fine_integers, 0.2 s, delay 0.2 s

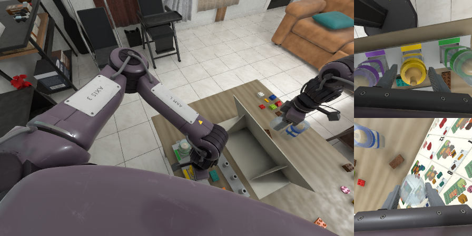R 525 -354 206, 0 0 -100, -92 38 0, 53. L 260 -32 111, 0 0 -100, 91 41 0, 67. Base. Head 14 57. Camera 124 15 718, 52 13 -84, 25 -97 0
52464,-35373,20620,-17432,26093,-6,5282,26011,-3165,11081,17126,26323,33,6705,0,0,0,2495,10011

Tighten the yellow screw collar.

52460,-35395,20630,-17432,26089,-4,5063,25978,-3156,11131,17098,26343,43,4984,16,15,3,2494,10011
